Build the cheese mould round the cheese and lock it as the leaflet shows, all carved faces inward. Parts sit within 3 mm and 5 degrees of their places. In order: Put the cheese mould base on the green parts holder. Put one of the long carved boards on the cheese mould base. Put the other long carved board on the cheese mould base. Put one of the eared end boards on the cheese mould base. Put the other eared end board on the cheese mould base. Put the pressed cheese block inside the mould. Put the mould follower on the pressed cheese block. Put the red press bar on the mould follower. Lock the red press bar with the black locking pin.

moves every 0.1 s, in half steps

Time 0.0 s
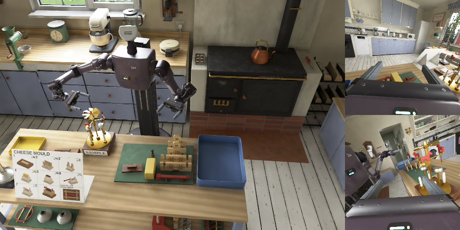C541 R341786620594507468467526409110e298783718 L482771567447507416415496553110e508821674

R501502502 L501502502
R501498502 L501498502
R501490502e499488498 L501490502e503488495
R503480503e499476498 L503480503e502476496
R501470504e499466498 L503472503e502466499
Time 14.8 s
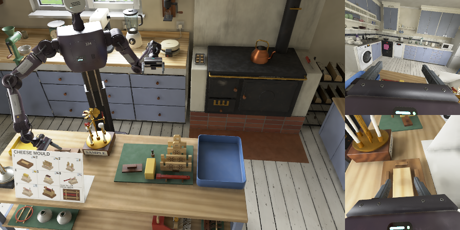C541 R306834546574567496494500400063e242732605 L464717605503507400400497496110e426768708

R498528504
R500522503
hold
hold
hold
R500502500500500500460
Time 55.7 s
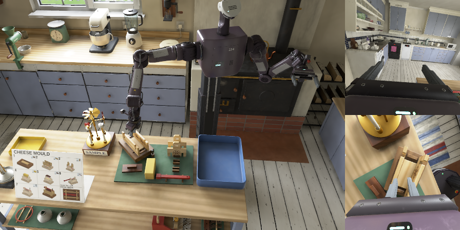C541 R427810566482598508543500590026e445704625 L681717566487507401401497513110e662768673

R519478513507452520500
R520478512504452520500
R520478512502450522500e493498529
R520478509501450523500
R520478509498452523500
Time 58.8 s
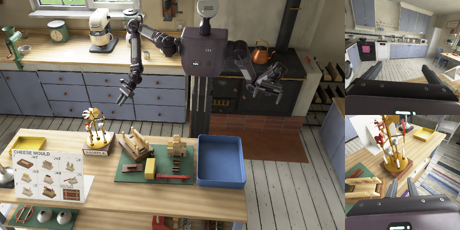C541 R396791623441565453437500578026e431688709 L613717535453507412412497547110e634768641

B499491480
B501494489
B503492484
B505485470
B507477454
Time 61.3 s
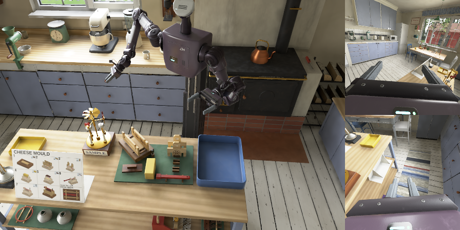C541 R363790693426565482475500597026e428689756 L523718523420508441440497580110e586768610

L477560519507516489500e539486528
L475582523508520485500e545482535
L475594529509522482460e536484530
L472600532509524482460e545474525
L470602533509524480468e548472517
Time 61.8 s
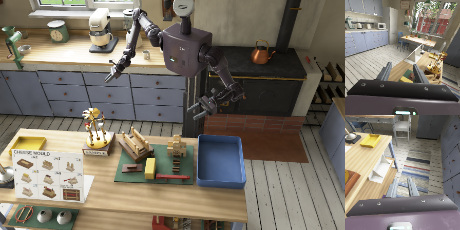C541 R363790693426565482475500597026e428689756 L518737529413521455454498589058e595764617

L472602532509524480500
L472602532506524479500
L472602532505524481500
L473602533505524481500
L474602532503524479500
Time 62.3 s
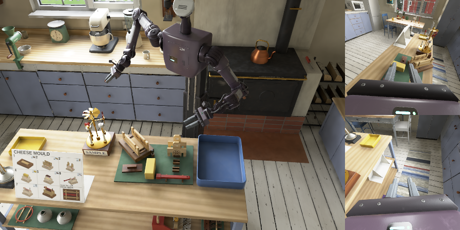C541 R363790692426565482475500597026e428689756 L511767539411542480477499597034e601760616

L474600532502524477500e521476472
L474600532502522477500e524470467
L476600530500522479500
L477596529500522479500
L479584525500518482500
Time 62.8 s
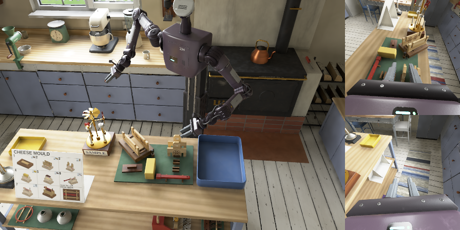C541 R363790692426565482475500597026e428689756 L505794547419559500499500600034e603755606

L480570519500514487500
L482550510499508493500
L485532504
L488518502
hold
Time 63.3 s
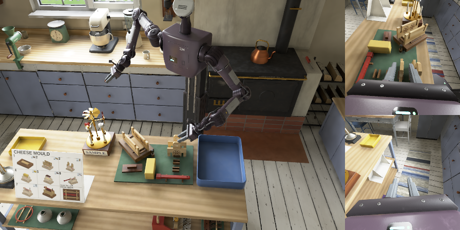C541 R363790692426565482475500597026e428689756 L501806550423564505506500600034e600757603

L494504499
hold
L497504500
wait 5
L492504499
hold
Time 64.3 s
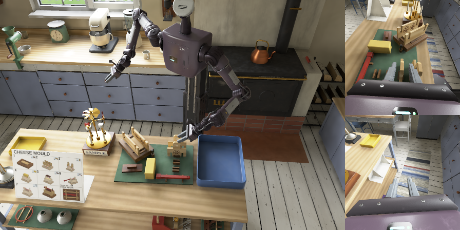C541 R363790693426565482475500597026e428689756 L501807550423564504506500600034e600757603

L494504499
L497504500
hold
L497504500
L490518501e495506507
L480536501
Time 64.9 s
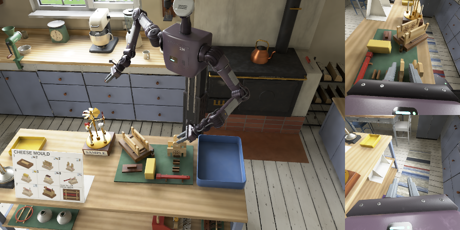C541 R363790693426565482475500597026e428689756 L500808550423564504506500600034e599758603

L473546502500498500500
L472548500
L477542501
L483530498
L490516501
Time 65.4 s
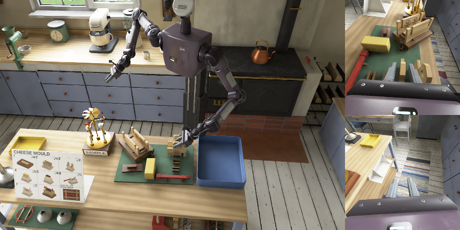C541 R363790692426565482475500597026e428689756 L494819550423564504505500600034e593762603

hold
L497502500
hold
L497502500500500500466
hold
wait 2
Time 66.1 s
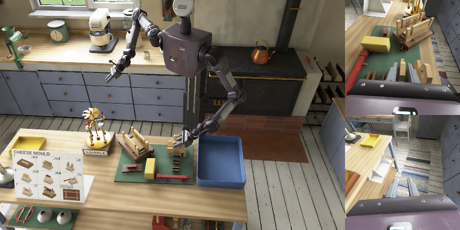C541 R363790693426565482475500597026e428689756 L494819551423563504505500600020e593762603

hold
hold
hold
hold
L497482500
L494456499
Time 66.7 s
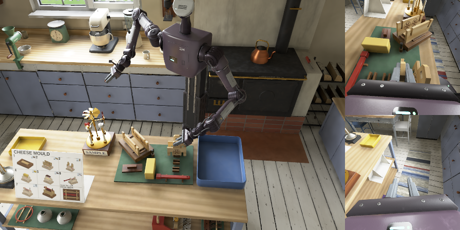C541 R363790692426565482475500597026e428689756 L494816550423563504505500600012e594762603

L482436497502496499500e507494496
L462428495502490499500
L437432493500484500500
R494504499 L419438490500480500500
L412442488500476500500
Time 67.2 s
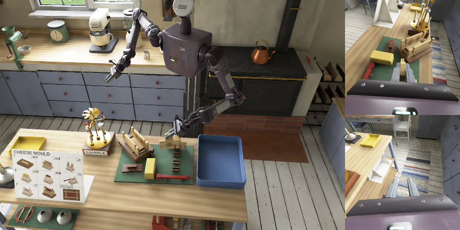C541 R363790693426565482475500597026e428689756 L482799549423564495494500600012e589763600

L412444488500476500500e449522488
L411446493500476500500
L411446499500474500500
L412452511500472500500
L412460526498472501500e444518511
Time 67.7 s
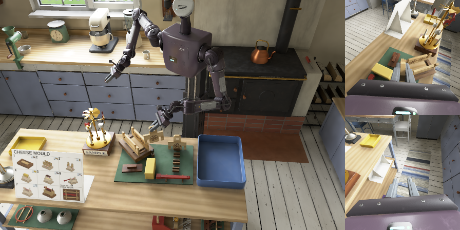C541 R363790692426565482475500597026e429689756 L459784548427564477470500595012e570769596

L416472546498474501500
L425484563500474500500
L432494572500474500500
L439500577500476500500
L445506577500478500500
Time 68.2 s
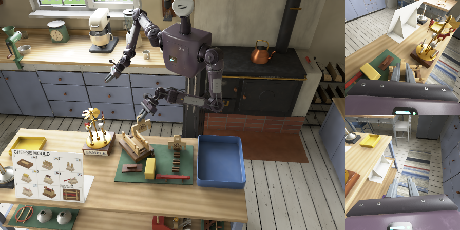C541 R363790693426565482476500597026e429689756 L438778568436564458446500584012e558769591

L447512573500478500500
L461528553500484500500
L477542532500492500500
L492540515
L498526504
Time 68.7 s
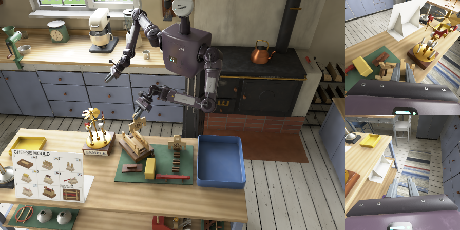C541 R362790692426565481475500597026e429689756 L431786577440564451437500578012e546759577

hold
L496506501
L494504499
hold
hold
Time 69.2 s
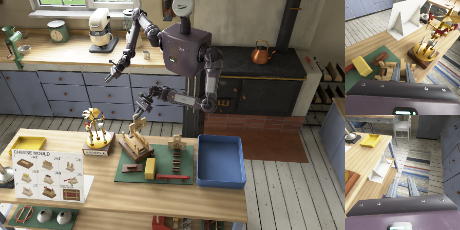C541 R363790693426565482475500597026e429689756 L431786577440564452437500578012e546759577

hold
hold
hold
L496504501
hold
L478504502
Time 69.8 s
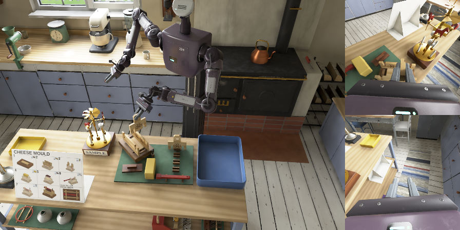C541 R363790693426565482475500597026e429689756 L431786577440564452437500578012e546759577

L460504505
L443506506
L433508507499498498500e457506520
L438510507e463504521
L451516507e477502514
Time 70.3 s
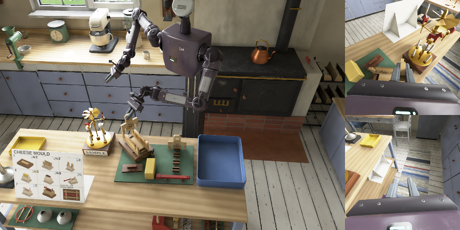C541 R362790693426565482475500597026e429689756 L416788579441564451436501577012e533760582

L474522503e498502504
L491526502e513504500
L497530500e519504497
L497536500
L497542500
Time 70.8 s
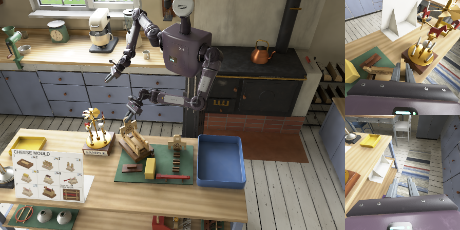C541 R363790693426565482475500597026e429689756 L414795579441564451437501577012e531760584

L496544501
L496538501
L497528500
L497516500
hold
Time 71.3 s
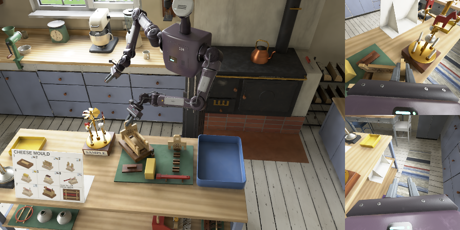C541 R363790692426565482475500597026e429689756 L414802579441564451437501577012e531761585

L497504500
hold
hold
L496514498
L496528498503500500500
L496534501
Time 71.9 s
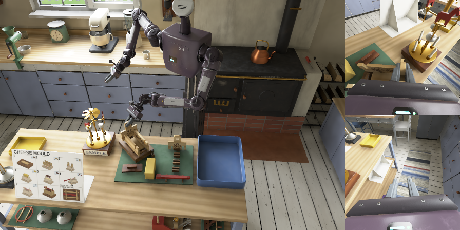C541 R363790693426565482475500597026e429689756 L414805579441564451437500577012e531761586

L496532501
L497528500
L497524500
hold
L497508500
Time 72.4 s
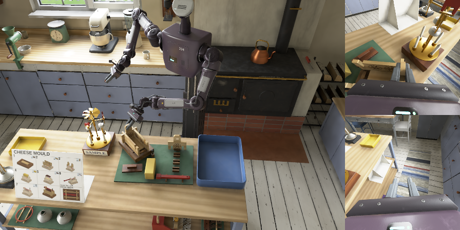C541 R363790693426565482475500597026e429689756 L414811579440564451437500577012e530762587

L497506500
L497506500500500500500
hold
hold
R496504498500500500508 L496506498502500499514
hold
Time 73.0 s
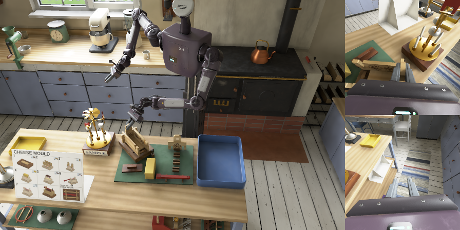C541 R363790692426565482475500597026e428689756 L414811579440564451437499577012e530762587

hold
hold
L496502501
R508500488500492500500 L504486507
R523498471500484500500 L513466513
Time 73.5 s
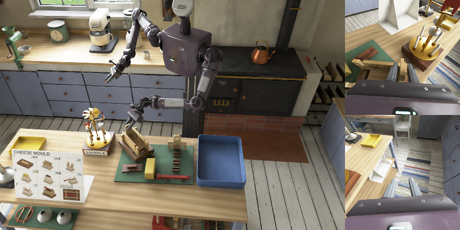C541 R364790691427565480473500596034e429689756 L415809580440564452437499577026e531762586

R541502450500472500500 L527448511500498500500
R556508430500460500500e491498495 L542436507500494500500
R565510419500454500500e486504493 L561438488500488500500
R570510418498452501500 L577446470499484498500
R573510416497452500500e460498476 L583454459499480498500
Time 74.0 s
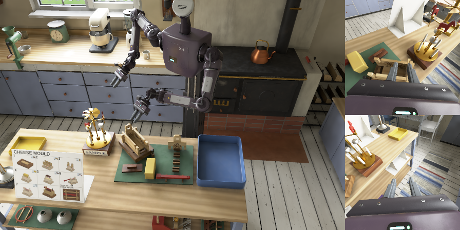C541 R380791673438564455440499580034e424689754 L430793579444564447431500572026e540758576

R574512414499452498500 L584458454500478500500
R576512416500450500500 L585460452502478499500
R575510419498450501500 L588464453500478497500
R577510420499452498500 L592474454499478498500
R578512419499450498500 L595486452499478498500
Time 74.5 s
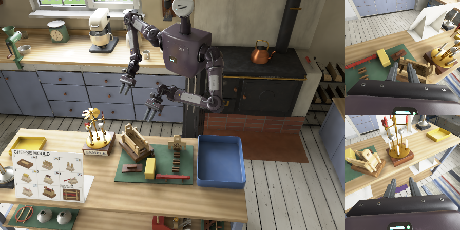C541 R400793652462564433413499549034e413692747 L452783568454564438419500559026e556746564

R577512420499450498500 L597500450500478500500e584448476
R577510420499452498500 L595514452500478500500
R578510422500452500500 L592524452499478498500
R578510425500450500500 L594530453500478497500
R578510425499450498500 L595532455502478499500
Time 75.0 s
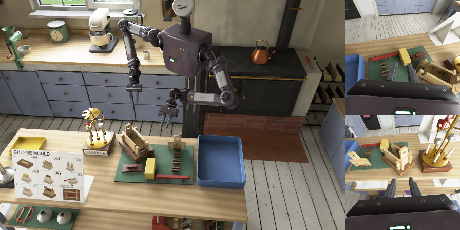C541 R425795628500564423400500499034e403702736 L482785553469564430408500540026e574733560

R578510425499452498500 L593532459502478499500
R576510426499452498500 L593534461500480500500
R578510427499450498500e457548398 L594534463500480500500
R576510429500450500500e459540383 L593532461500480500500
R576510429500452500500 L593534461500480497500e593484561
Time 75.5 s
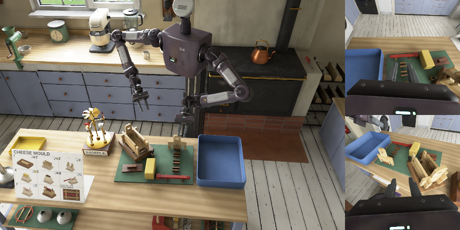C541 R447797607536563431411500454034e392714714 L509793541483565426402499522026e594726566

R577510430499452498500 L594534460500478497500e583474556
R576510432500452500500 L594534460499480498500
R574510430500452500500 L593532459498480501500
R574510430499450498500 L592532460500480500500
R574510433502450499500 L584530464500480500500
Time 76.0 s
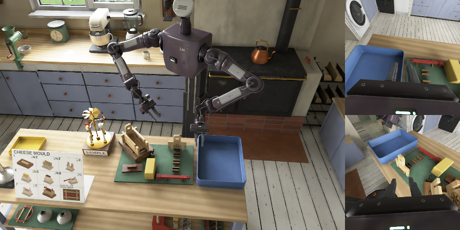C541 R467799590561562451438500422034e390722680 L533800529497565424400500504026e609717576

R573508434502452499500e547504344 L577528467500482500500
R571508433499452498500 L559522474500488500500
R571510435499452498500 L541518484500492497500
R566512442500456500500e598490361 L520512493500494497500
R557512450500464500500e602488381 L503506500500498500500
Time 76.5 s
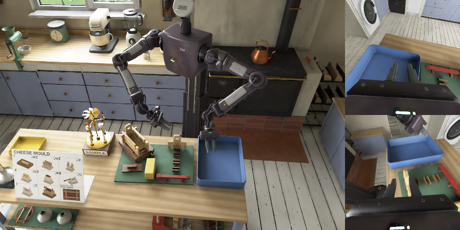C541 R488801571578561484480500402034e407721643 L551806521507565424400501492026e611712578

R541518468500476500500 L496502501
R525524487498490501500
R510522499
R501512502500500500500
R498506501
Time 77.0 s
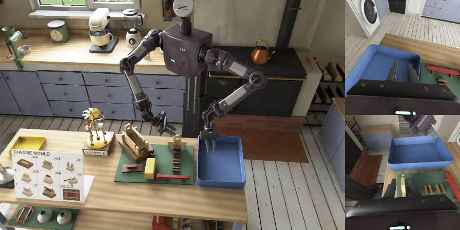C541 R497806565579561496495500400034e417722633 L551806521507565424400500491026e611712578

hold
hold
hold
hold
hold
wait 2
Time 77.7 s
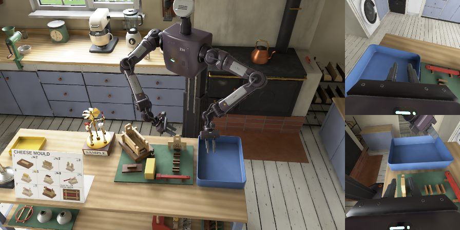C541 R497806565579562496495500400034e417722633 L551806521507565424400500491026e611712578

R494504502
R491506502 L497504503
hold
R496504501
hold
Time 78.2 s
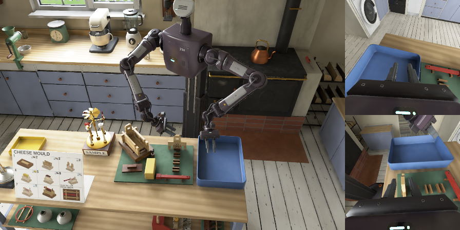C541 R496807565579562496495500400034e417722633 L551806522507565424400500491026e611712578

L496502501
R498504501
R507518502
R517534502499500498500
R524544501
R524546498
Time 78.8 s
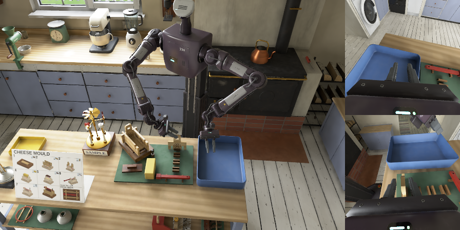C541 R501814565579561496495500400034e421726632 L551806521507565424400500491026e611712578

R520540499
R513530500
R504516502
R500506503
hold
hold
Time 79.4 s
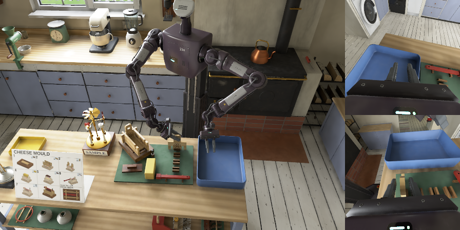C541 R504819565579561496495500400034e426730631 L551806522507565424400500491026e611712578

R497502500500502500466
hold
R497502503500500500500
hold
hold
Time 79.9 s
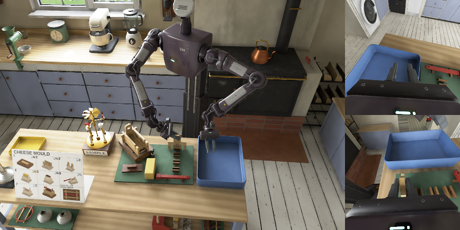C541 R504819565579561495495500400013e426730631 L551806521507565424400500491026e611712578

hold
hold
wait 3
R497480500
R496456501500502500500
R484442500500516500500
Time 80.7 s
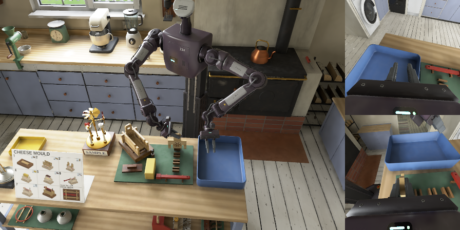C541 R504814565579561495494500400012e423728632 L551806521507565424400500491026e611712578

R470440499500530500500
R459452498500542500500
R455468496500548497500
R453478497500550497500
R453480497500552500500
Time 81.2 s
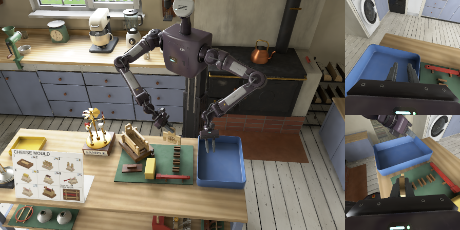C541 R494802564571561465456500410012e405727648 L550806522507565424400500491026e611712578

R452480496500552500500
R451482497499552498500
R449482498499552498500
R448482500500552500500
R448480500500552500500
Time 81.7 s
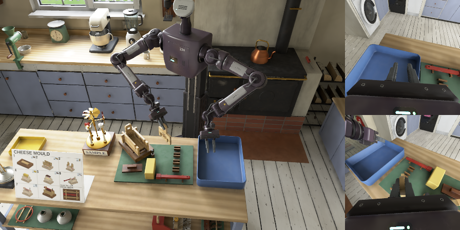C541 R482797564548561437421500439012e398729663 L551806522507565424400500491026e611712578

R448482500500552500500
R446482501500552500500
R446482504500552500500
R446482504500552500500
R444484505500552500500
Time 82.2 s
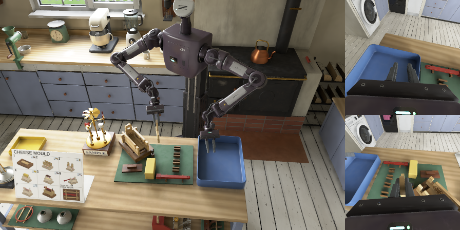C541 R467790564508561421401500489012e397732669 L551806522507565424400500491026e611712578

R444482505500552500500
R447482505500552500500
R445482506500552500500
R447484508500552500500
R447484508498552501500
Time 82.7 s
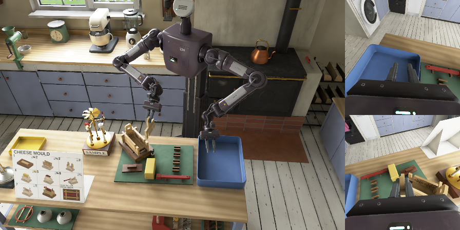C541 R452784566470561427408500538012e401739669 L551806521507565424400500491026e611712578

R448484510500552500500
R449484511500550500500
R453492513500548500500
R462510508500536500500
R475530505500522500500
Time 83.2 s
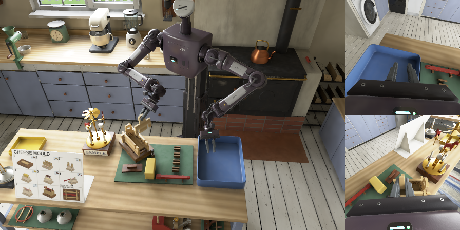C541 R440781569442561447433500574012e408747666 L551806522507565424400500491026e611712578

R486532502501510502500
R494524499500504500500
R497514500
hold
hold
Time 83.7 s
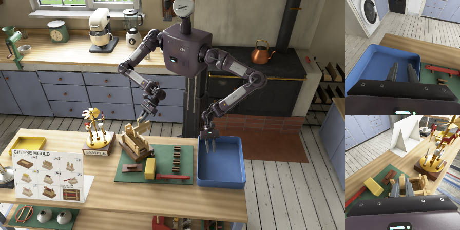C541 R439786570438561450437500578012e408747664 L551806522507565424400500491026e611712578

hold
hold
R496504498
hold
R497504500
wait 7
R493504480
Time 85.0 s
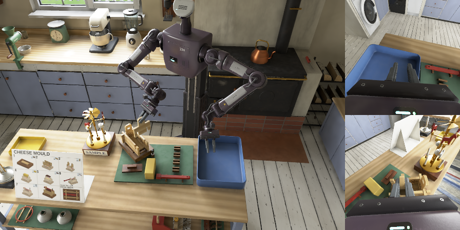C541 R439786570439561450437500577012e408747664 L551806522507565424400500491026e611712578

R491504458
R490506441
R490508435
R491510442500500500500
R493514457
